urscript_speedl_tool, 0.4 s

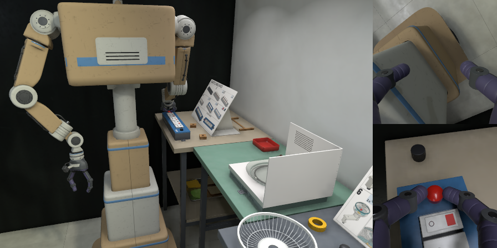R -114 529 1751, -3 63 78, 100 0 3, 16, tips 0 -16 146, 0 16 147. L -478 699 1049, 7 98 -16, -95 11 28, 58, tips 0 38 146, 0 -37 147. Base. Camera 1454, 0 34 94, 100 -1 0

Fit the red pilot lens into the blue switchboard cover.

speedl(in_tool([0.000, 0.000, 0.000, 0.00, 0.00, 0.00]), a=5) # right
rq_move(213) # right
set_thumb([0.000, -0.019, 0.003]) # right
set_index([0.000, 0.023, 0.005]) # right
speedl(in_tool([0.000, 0.000, 0.000, 0.00, 0.00, 0.00]), a=5) # left
rq_move(136) # left
set_thumb([0.000, 0.000, 0.000]) # left
set_index([0.000, 0.000, 0.000]) # left
set_base([0.000, 0.000, 0.000])
